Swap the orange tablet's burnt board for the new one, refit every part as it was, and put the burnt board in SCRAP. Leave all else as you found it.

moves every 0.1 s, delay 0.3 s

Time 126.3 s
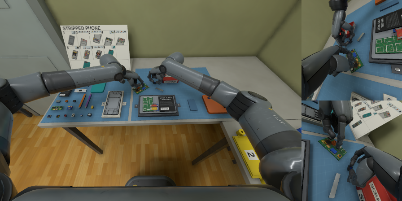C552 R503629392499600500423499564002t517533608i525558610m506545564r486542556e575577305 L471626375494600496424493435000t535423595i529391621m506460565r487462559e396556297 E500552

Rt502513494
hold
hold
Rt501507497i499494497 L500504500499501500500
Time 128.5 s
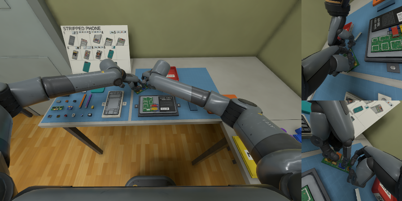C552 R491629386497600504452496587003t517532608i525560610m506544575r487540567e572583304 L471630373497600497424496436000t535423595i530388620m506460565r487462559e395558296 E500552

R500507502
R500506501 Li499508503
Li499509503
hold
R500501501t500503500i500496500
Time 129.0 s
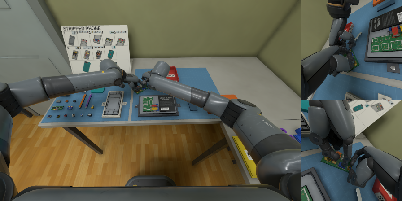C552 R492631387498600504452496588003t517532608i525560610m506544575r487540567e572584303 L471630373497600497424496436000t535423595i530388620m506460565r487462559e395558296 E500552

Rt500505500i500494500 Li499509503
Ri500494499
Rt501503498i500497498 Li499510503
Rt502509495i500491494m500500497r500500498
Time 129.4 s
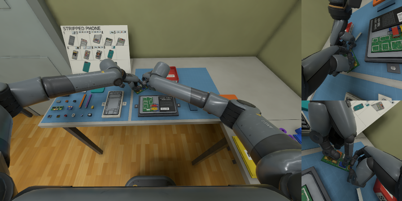C552 R492632387497600504452496588002t517533608i525559610m506544575r487540567e572584303 L471630373497600497424496436000t535423595i530389620m506460565r487462559e395558296 E500552

Rt503516491i499486490r500500497
Rt503518490i499484489m500500497r500500497
Rt503519490i499483489m500500497r500500497
Rm500500497r500500497 Li499510504
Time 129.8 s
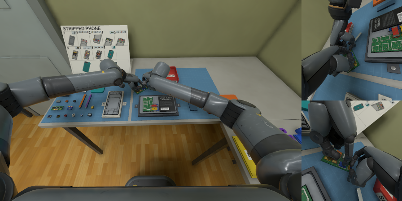C552 R492632387497600504452496588000t517534608i525557609m506544573r487540566e572584303 L472630374497600497424496436000t535423595i530389620m506460565r487462559e395558296 E500552

Rm500500497r500500497 Li499511504
Rm500500497r500500497
hold
R500500501m500500497r500501497
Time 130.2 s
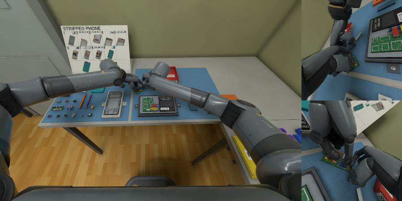C552 R492632387497600504452496588000t517534608i525557610m506544569r487540562e572584303 L471630374497600497424496436000t535423595i530389620m506460565r487462559e395558296 E500552

R500499501
R500498501m500500497 Li499511503
R500496501m500501498r500501499
R500494501
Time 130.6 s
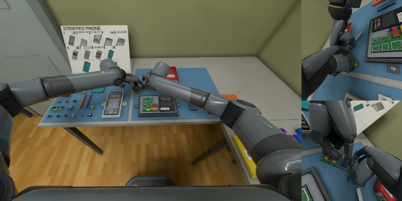C552 R492632387497600504452496588000t517534609i525557610m506544566r487541558e572584303 L472630374497600498424496436000t535423595i530389621m506460565r487462559e395558296 E500552

R500494501
R500493501
R500492501
R499494501
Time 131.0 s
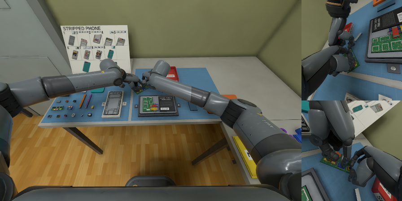C552 R492630387497600504452496588000t515535608i525556610m506545564r487542557e572583303 L472630374498600498424496436000t535423595i530390621m506460565r487462559e395558296 E500552

Li499511503
hold
hold
hold
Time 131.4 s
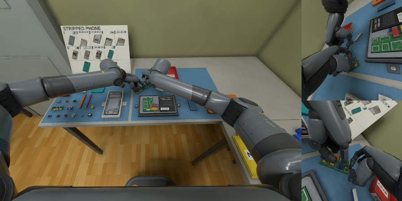C552 R492627387497600504452496588000t515535608i525556610m506545564r487542557e573582304 L472630374497600498424496436000t535423595i530390621m506460565r487462559e395558296 E500552

hold
hold
Rt506518489r500501500
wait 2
R507497501499495500500t505516490i499485490 L500505500
R514494500498490499500t505515491i499486491 L502501502
R518493498498486499500t505514491i499487491 L503496503
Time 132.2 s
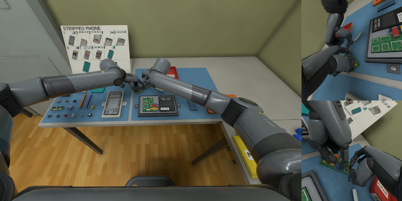C552 R492627387497600504452496588000t516535608i525556610m506545564r486543557e572582304 L472630374498600498424496436000t535423595i530390620m506460565r487462559e395558296 E500552

R518493493498484499500t504514492 L501493502i499508503
R513492486498483499500t504513492i499488492 L494493496e496492498
R508492480497482499500 L487495490i501493498e489490492
R503494476497482499500 L485501488
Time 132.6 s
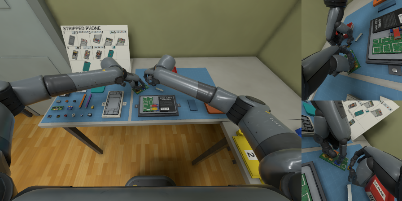C552 R496625386498600502441498581000t516535608i525556610m506545564r486543557e577579303 L473629374496600496424495436000t535423595i529397622m506460565r487462559e396558297 E500552

R500496475497482499500t504513493 L488505491i501491497
R497499476497482498500 L494504496
R495500476497482498500e503493501 L498502499
R493501476498482499500t504512493
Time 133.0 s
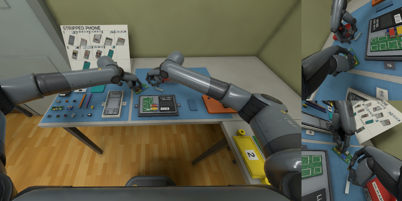C552 R501621378500600498422501562000t516535608i525556610m506545564r486543557e584576302 L468627371495600496424493436000t535423595i529395622m506460565r487462559e393555294 E500552

R492502477498482499500
R492504478497483499500
R492505480497484499500
R495508487498489499500
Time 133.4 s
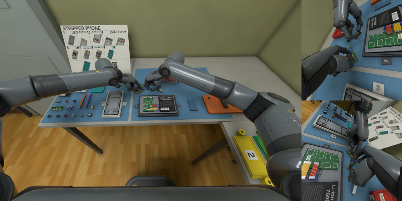C552 R499621367503600496408505539000t516535608i525556610m506545564r486543557e586574301 L467628370495600495424493436000t535423595i529390621m506460565r487462559e392555293 E500552

R497509494499495499500
R499506498
R500502500500500500500
hold
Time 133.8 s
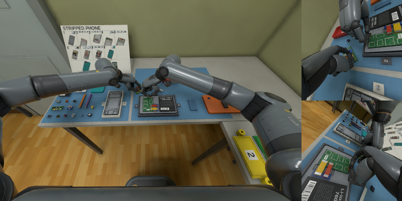C552 R496623359506600494402507518000t516535608i525556610m506545564r486543557e585574302 L467628370495600495424493436000t535423595i529390621m506460565r487462559e392555293 E500552

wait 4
R501499499
hold
hold
hold
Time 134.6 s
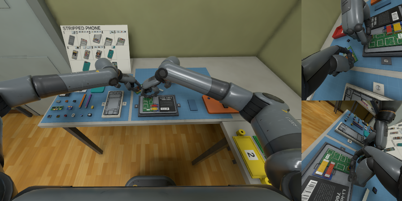C552 R496625359506600494402507516000t516535608i525556610m506545564r486543557e584575302 L467628370495600495424493436000t535423595i529390621m506460565r487462559e392555293 E500552

R500501501498498501500
R501502501496497503500
R501502501497498502500
R501503500
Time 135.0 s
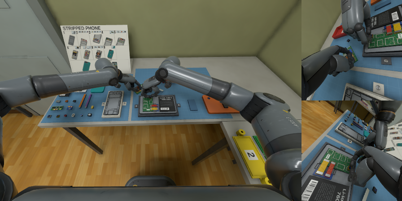C552 R496625358506600493401507515000t516535608i525556610m506545564r486543557e584575302 L467628370495600495424493436000t535423595i529390621m506460565r487462559e392555293 E500552

hold
R500502499
hold
hold
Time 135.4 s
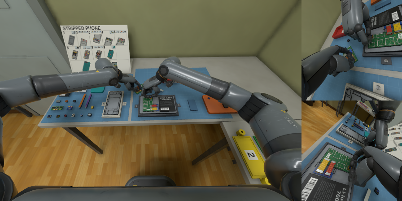C552 R496626359504599490401506513000t516535608i525556610m506545564r486543557e583575302 L467628370495600495424493436000t535423595i529390621m506460565r487462559e392555293 E500552

R500501499504499502500t505512493i499489493
R500503499508498504500
R501505499507499504500i499490494
R501506499504500503500t504512494
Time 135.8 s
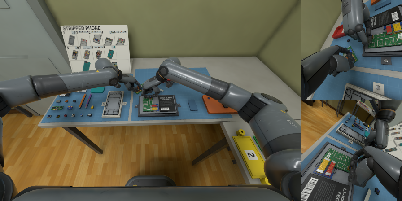C552 R496626359504599491401505513000t516535608i525556610m506545564r486543557e583576302 L467628370495600495424493436000t535423595i529390621m506460565r487462559e392555293 E500552

R501504499502500502500
R501501500t503509496i500492496
Rt501503499i500497499
Rt500499500i500501500
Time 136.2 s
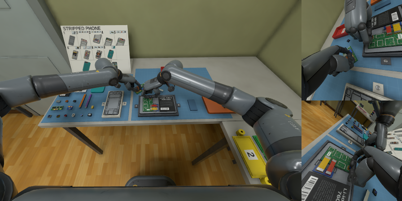C552 R496627359498600500401498511000t518534608i525556609m506545564r486543557e587578300 L467628370495600495424493436000t535423595i529390621m506460565r487462559e392555293 E500552

Rt500498500
Rt500497500i500503500
R500500500t500497500i500503500
Ri500505500m500500501r500500501
Rm500499505r500499505
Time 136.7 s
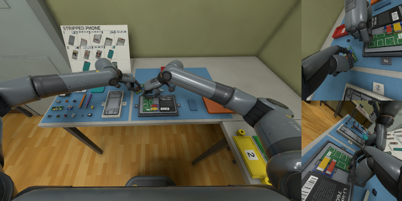C552 R496627359498600500401498511001t518533608i525557609m506545564r486543557e587578299 L467628370495600495424493436000t535423595i529390621m506460565r487462559e392555293 E500552

Ri500502500m500498507r500499505
Rm500499508r500499505
Rm500500506r500499504
R501497499500502504500r500499504
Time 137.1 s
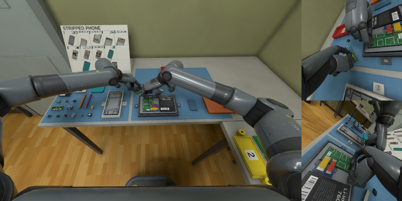C552 R496627359498600500401498511006t517531608i525562609m506545565r487543559e587578299 L467628370495600495424493436000t535423595i529390621m506460565r487462559e392555293 E500552

R501494499499503507500t500503500i500497500m500500502r500499503
R501495499499503506500t500505500i500494500r500499502
R500498500500501502500
Rt500503500i500494500
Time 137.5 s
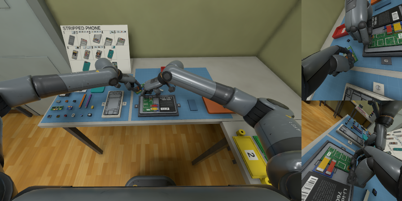C552 R496626358496600500401496512006t517530608i525562609m506544574r487541565e588578298 L467628370495600495424493436000t535423595i529390621m506460565r487462559e392555293 E500552

R500500500500500500500t500503500i500494500
Rt500503500i500495500
Rt500504500i500497499
Rt500504500
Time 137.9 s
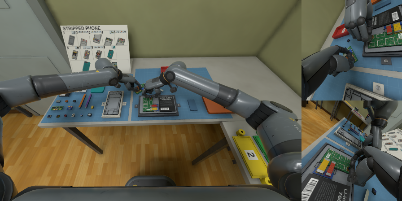C552 R496625358491600499401491515000t517535608i525556609m506544575r487540567e590579297 L467628370495600495424493436000t535423595i529390621m506460565r487462559e392555293 E500552

Rt500505500
Rt500501499i500497499
Rt501501498i500496498m500500498r500500498
R500503500t501501498m500500497r500500497
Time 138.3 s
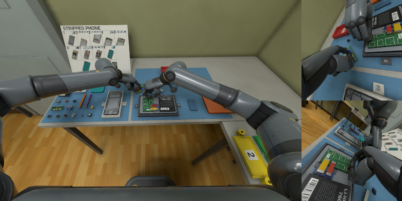C552 R496625358491600499401491515000t517538608i524551609m506544575r487540567e590579297 L467628370495600495424493436000t535423595i529390621m506460565r487462559e392555293 E500552

R500506499m500500497r500500497
R500507499i500498499m500500497r500500497
R500509499t501506498i500495497r500501498
R500512500t501509497i499492495m500500497r500501498
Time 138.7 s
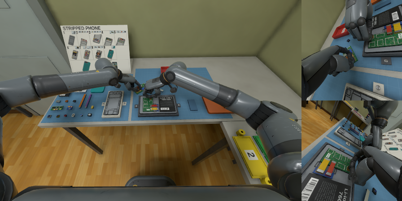C552 R496626358491600499401491515000t517539607i524550609m506544572r487540564e590579297 L467628370495600495424493436000t535423595i529390621m506460565r487462559e392555293 E500552

R500514499t501510496i499491494m500500497r500500497
R500514499i499491495m500500497r500500497
Rm500500497
Rm500500497r500501498
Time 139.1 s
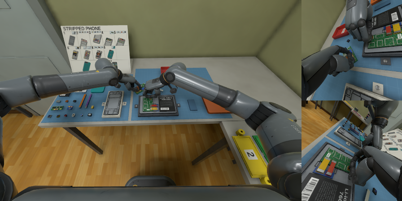C552 R496626359490600500402490515000t517539606i524550608m506544569r487541561e589580298 L467628370495600496424493436000t535423595i529390621m506460565r487462559e392555294 E500552

Rr500501498
Rm500501498
R500508500t501509498i499492496r500501499
R500502500r500501499
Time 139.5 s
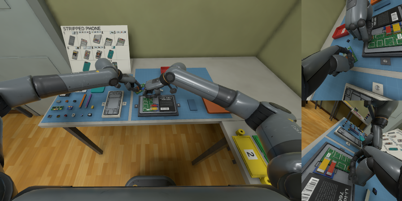C552 R496626359490600500402490515000t517539606i524550608m506544565r487542558e589580298 L467628370495600496424493436000t535423595i529390621m506460565r487462559e392555294 E500552

R501495503499502499500
R502489508500504500500t501508497i499493496e501492504
R504487520500509499500t501503498i500497497m500500502r500499502
R507491531500513498500t501496499i501505499m500499507r500499505
R508497538500515498500t500491500i501511500r500497507
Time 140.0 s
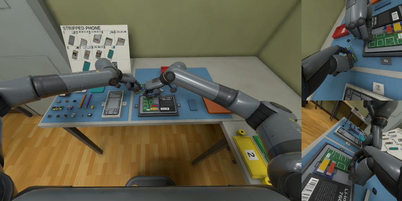C552 R496625359491600499402492516000t517540607i524550609m506545564r486543557e590579297 L467628370495600495424493436000t535423595i529390621m506460565r487462559e392555293 E500552

R508501540500516499500t500491501i501511501m500500506r500498507
R509504540500517498500m500500506r500499505
R509506539501517498500m500500504
R508511534501515498500
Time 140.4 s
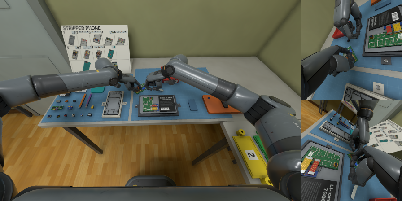C552 R499621371493600500406494533000t517536607i525555608m506544569r487541561e587576301 L467628370495600495424493436000t535423595i529390621m506460565r487462559e392555293 E500552

R506515527501513498500
R504515517501509499500
R501512507501505500500
R501507502
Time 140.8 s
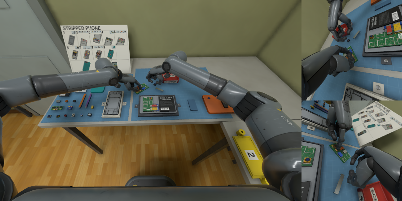C552 R502624386495600501415496552006t517531608i525562609m506544575r487540566e579575304 L467628370495600495424493436000t535423595i529390621m506460565r487462559e392555293 E500552

R500503500500501500500
hold
hold
R500503499500501500500
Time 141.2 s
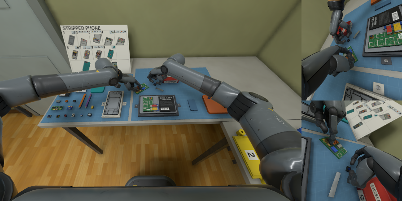C552 R503629392497600501422496562006t517530608i525562609m506544575r487540566e576577305 L467628370495600495424493436000t535423595i529390621m506460565r487462559e392555293 E500552

R500505498500503500500
R500505499
R500504500
R500503500
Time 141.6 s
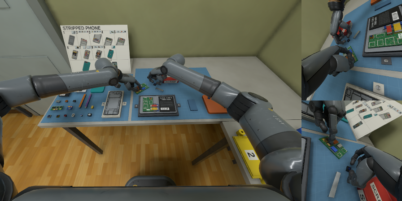C552 R504630392497600501422497563006t517530608i525562609m506544575r487540566e576577305 L467628370495600495424493436000t535423595i529390621m506460565r487462559e392555293 E500552

hold
hold
Rt500504500i500497500
Rt500506500i499495500
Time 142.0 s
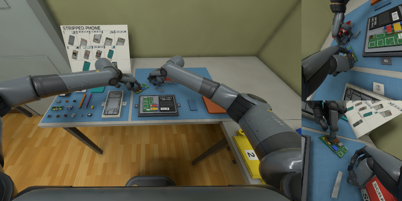C552 R504632392497600501424497564006t517530608i525562609m506544575r487540566e576578304 L467628370495600495424493436000t535423595i529390621m506460565r487462559e392555293 E500552

Ri499495500
Rt501500499i500499499
Rt501503498i500496497m500500498r500500499
Rm500500497r500500498
